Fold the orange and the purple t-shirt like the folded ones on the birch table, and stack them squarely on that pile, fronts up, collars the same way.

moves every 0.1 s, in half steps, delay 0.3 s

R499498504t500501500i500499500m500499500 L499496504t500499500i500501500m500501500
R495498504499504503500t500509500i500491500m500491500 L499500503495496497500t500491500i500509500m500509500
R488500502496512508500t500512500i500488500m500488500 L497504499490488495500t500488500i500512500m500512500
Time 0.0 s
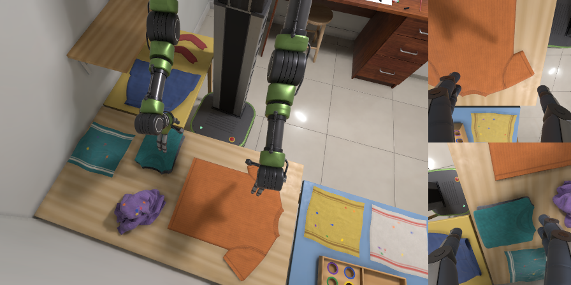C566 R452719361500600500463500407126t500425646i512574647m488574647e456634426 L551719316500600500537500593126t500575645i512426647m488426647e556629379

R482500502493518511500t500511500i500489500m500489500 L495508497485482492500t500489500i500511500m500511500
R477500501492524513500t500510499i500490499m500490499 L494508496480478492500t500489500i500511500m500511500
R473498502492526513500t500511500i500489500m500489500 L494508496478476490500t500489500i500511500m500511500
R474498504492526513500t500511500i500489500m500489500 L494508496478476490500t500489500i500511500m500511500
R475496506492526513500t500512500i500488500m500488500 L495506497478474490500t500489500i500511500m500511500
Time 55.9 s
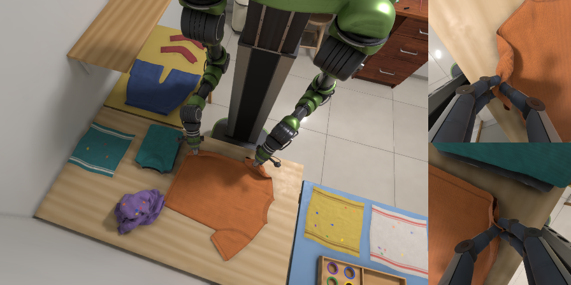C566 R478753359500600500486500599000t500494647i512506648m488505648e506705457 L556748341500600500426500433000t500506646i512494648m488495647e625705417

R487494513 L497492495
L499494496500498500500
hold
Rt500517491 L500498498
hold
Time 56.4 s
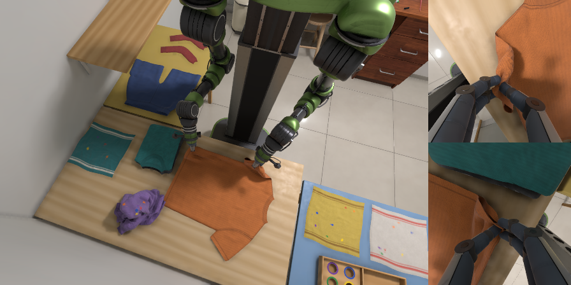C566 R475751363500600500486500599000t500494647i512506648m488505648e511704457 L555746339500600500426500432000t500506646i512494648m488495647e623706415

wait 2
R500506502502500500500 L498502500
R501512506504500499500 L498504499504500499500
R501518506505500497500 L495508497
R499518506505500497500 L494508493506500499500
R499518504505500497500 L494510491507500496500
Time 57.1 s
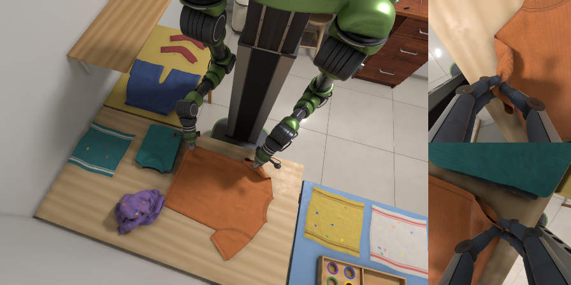C566 R474751363500600500486500599000t500494647i512506648m488505648e512704457 L555745338500600500427500432000t500506646i512494648m488495647e622707415

R499518504507500496500 L493508489507500496500
R500516502507500496500 L491506488507500496500
R500514502509500496500 L491504486509500496500
R500510498509500496500 L487502480511500495500
R497506497511500495500 L488502476511498495500
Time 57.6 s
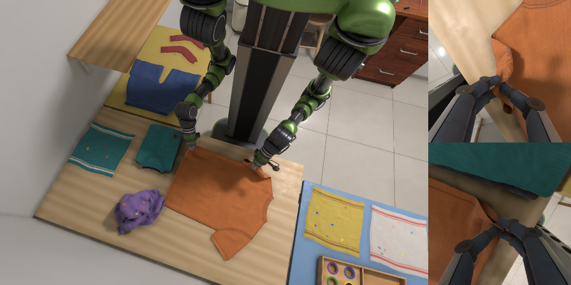C566 R475755364502600504486496599000t500494647i512506648m488505648e511705455 L554747337502600504427504432000t500506646i512494648m488495647e619709412

R496504491513500495500 L485500471513498495500
R493502487513500495500 L484500465513498495500
R492504481513500495500 L480498459513498495500
R491502479513500495500 L479498456513496493500
R490502476515500494500 L478500452513496493500
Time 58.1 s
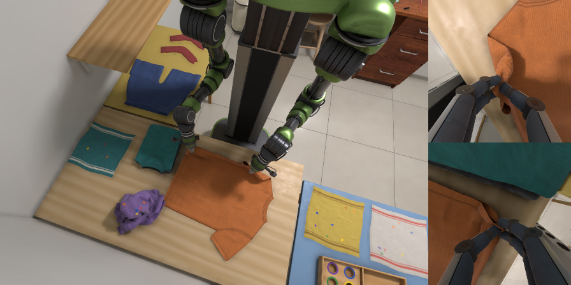C566 R474757364505599512486489598000t500494647i512506648m488505648e509708451 L552748333505599512428512432000t500506646i512494648m488495647e612712405

R490502476515500494500 L478500452513498493500
R490502474517500494500 L480504449517498494500
R488502474519500492500 L480506449519500494500
R487502472521500491500 L479512445521498491500
R486502468521500491500 L477516446521500491500
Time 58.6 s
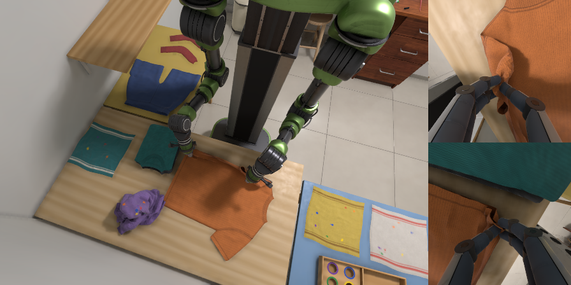C566 R472758360509597522485479597000t500494647i512506648m488505648e503712441 L547748323509597522430522432000t500506646i512494648m488495647e601715391

R486502468521500493500 L478520448521498491500
R487502470521500491500 L480520451519498492500
R490502474519500494500 L482520459517498492500
R491502478517500494500 L484518465515500492500
R491502479513500495500 L485516471511500495500
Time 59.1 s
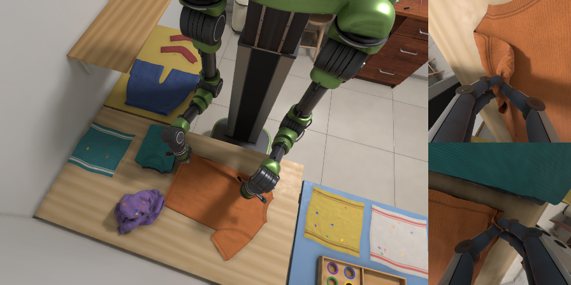C566 R470759354515592536484466593000t500494647i512506648m488505648e496715427 L543751312515592536432536436000t500506646i512494648m488495647e590715374

R492502481509500496500 L487514472509500496500
R494502483507500496500 L488512476507498496500
R494502485507500496500 L491512479507498496500
R495502487507500496500 L492512481507498496500
R495504489508500498500 L494512485508500498500
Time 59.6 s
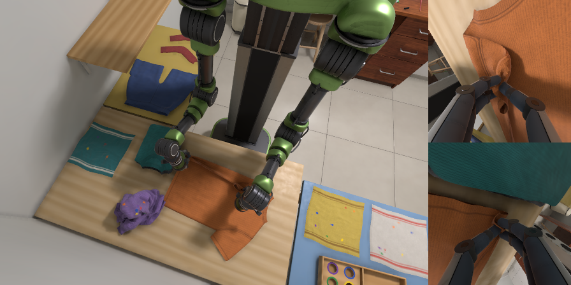C566 R468759349519586547482456588000t500494647i512506648m488505648e490716415 L539755304519586546435547440000t500506646i512494648m488495647e584712363

R496504491508500498500 L495512487506500499500
R496504493 L496510491506500499500
R499500494 L497506495
R500500498502500500500 L500502498
hold
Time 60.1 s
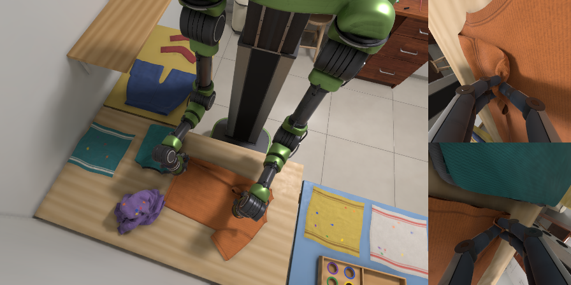C566 R466760346521583552481452585000t500494647i512506648m488505648e488715410 L537757300521583552436552443000t500506646i512494648m488495647e580710356

hold
hold
hold
hold
R502498501
R503498503
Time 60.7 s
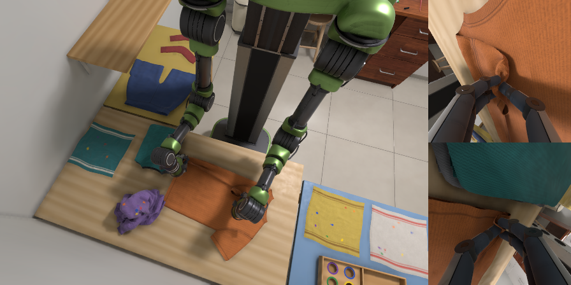C566 R466761345521582553480450584000t500494647i512506648m488505648e487715408 L537758299521582553437553443000t500506646i512494648m488495647e579709355

hold
hold
R500498502
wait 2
R500500498 L500500498
R499500496 L499500494
R497502495 L495502487
R496502493 L494502483
R496502491 L494504481
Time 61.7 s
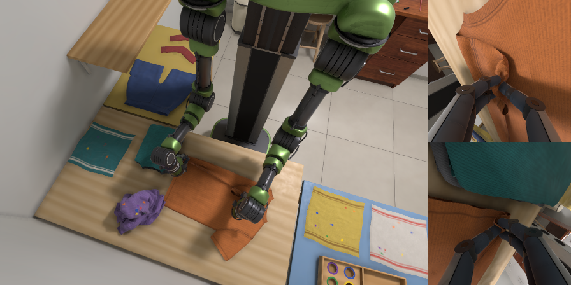C566 R466760345521582553480450584000t500494647i512506648m488505648e487715408 L537758299521582553437553443000t500506646i512494648m488495647e579709355

R496502491 L494504483
R496502493 L494504485
R499502494 L495502487
hold
L499500496
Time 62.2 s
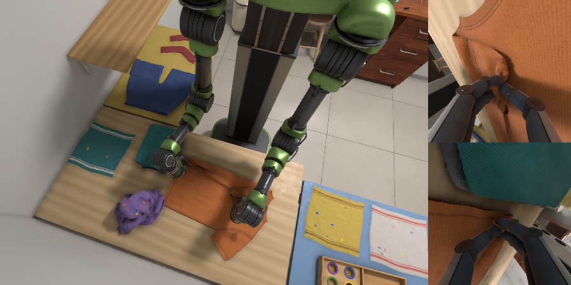C566 R465761343521582553480450584000t500494647i512506648m488505648e486715406 L536759296521582553437553444000t500506646i512494648m488495647e578708351

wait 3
Rt500515492i500488494m500488494 Lt500477487i500519491m500518491
Rt500505496i500497497m500497497 Lt500489493i500508495m500507495
Rt500491498i500509498m500510498 Lt500507498i500493498m500491499
Rt500485499i500515499m500516499 Lt500516499i500486499m500489499
Rt500483500i500516500m500517500 Lt500518500i500484500m500483500
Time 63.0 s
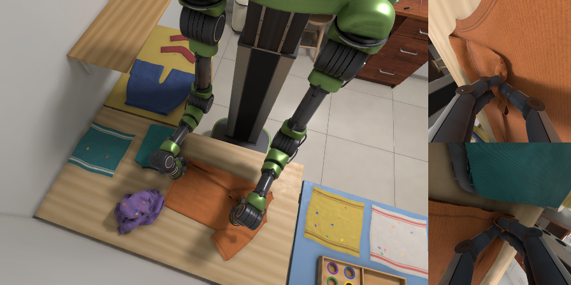C566 R465761342521582553480450584000t500494647i512506648m488505648e486715406 L535760294521582553437553443000t500506646i512494648m488495647e577707350

Rt500489500i500510500m500510500 Lt500513501i500489501
Rt500496500i500504500 Lt500504500i500495500m500493500
Li500499500
Lt500499500
hold
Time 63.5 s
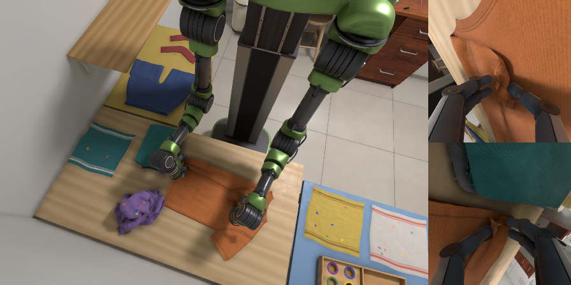C566 R465761342521582553480450584026t500478645i512521646m488521646e486715406 L535760294521582553437553443027t500523645i512479647m488479646e577707350

R500498502498500500500
R500498502494500501500 L500498502496502501500
R500498502492500502500 L500498502493502504500
R500498502491500504500 L501498504491502504500
R500496502491500504500 L503498503489500505500
R500496502491500504500 L503498503489500505500
R502496501491500504500 L502498501489500505500
R503496503489500505500 L500498502491500504500
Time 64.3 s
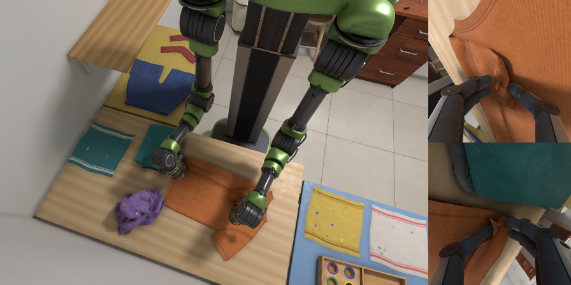C566 R465761342521584550481453586026t500478645i512521646m488522646e486715407 L535760294521584550435550442027t500522645i512478647m488478646e578708351

R503498503489500505500 L500498502491502504500
R500498502489500505500 L500498502491502504500
R500498502490500502500 L500498502491502504500
R500496502490500502500 L503500503491500504500
R500496502491500504500 L502498501491500504500
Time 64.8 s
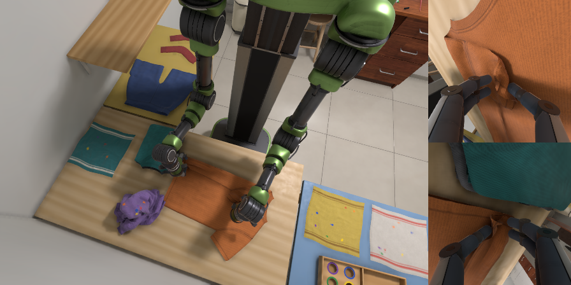C566 R465761342518588544482459590026t500478645i512521646m488522646e488715411 L535760294518588544434544439027t500522645i512478647m488478646e580710355

hold
L500498502
L500500502
hold
hold
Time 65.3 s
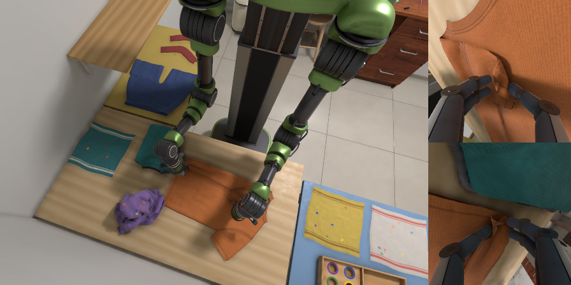C566 R465761342515591538483465592026t500478645i512521646m488522646e490716415 L535760294516591538432538437027t500522645i512478647m488478646e581711358

R500500500494500501500 L500500500495500503500
R500500498487500505500 L500502498487500505500
R499500496481500506500 L499502496481500508500
R499500494479500509500 L499502494479500509500
R498500492479500509500 L498502492478500509500
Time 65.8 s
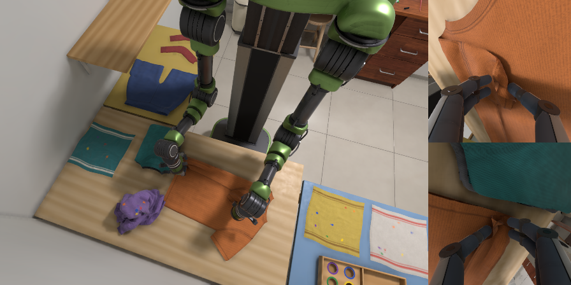C566 R465761342515592536483466593026t500478645i512521646m488522646e490716415 L535760294515592536432536436027t500522645i512478647m488478646e582711359

R496500491478500509500 L496502491478500509500
R495500489476500510500 L495500489476500510500
R495500489476500510500 L495500487478500509500
R495500487481500506500 L494500485481500508500
R494500485487502505500 L492500483485500506500
